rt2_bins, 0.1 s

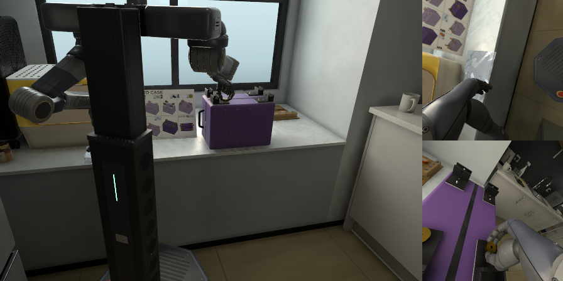R 646 -130 961, 0 -2 -100, 18 -98 2, 19, tips 14 30 124, 23 63 125, 6 64 125, -10 43 56, -22 42 51. L 127 306 812, -44 26 -86, -90 -4 44, 96, tips 15 12 123, 21 -106 124, 4 -106 125, -13 -107 122, -28 -104 102. Base. Camera -821 -504 1392, 87 26 -41, 30 -95 3

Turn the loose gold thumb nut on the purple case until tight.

0 128 127 129 128 129 131 201 128 125 128 128 130 128 128 130 129 128 128 128 128 128 128 128 128 128 128 128 128 0 128 128 128 128 128 128 128 128 128 128 128 128 128 128 128 128 128 128
